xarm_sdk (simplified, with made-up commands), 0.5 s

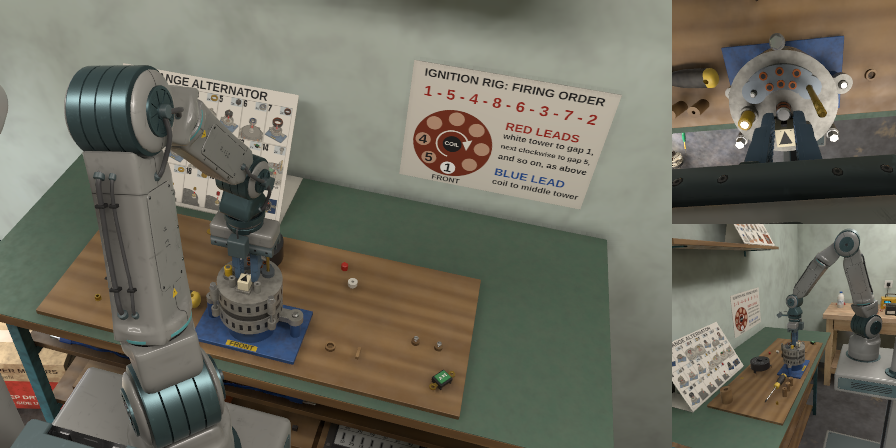R 406 30 172, 0 0 -100, 0 -100 0, 19. Base. Camera -416 -314 1087, 73 17 -67, 26 -96 4
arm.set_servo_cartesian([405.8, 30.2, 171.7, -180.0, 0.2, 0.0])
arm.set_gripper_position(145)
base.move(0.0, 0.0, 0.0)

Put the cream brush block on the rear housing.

arm.set_servo_cartesian([405.6, 30.3, 166.5, -180.0, 0.2, 0.0])
arm.set_gripper_position(58)
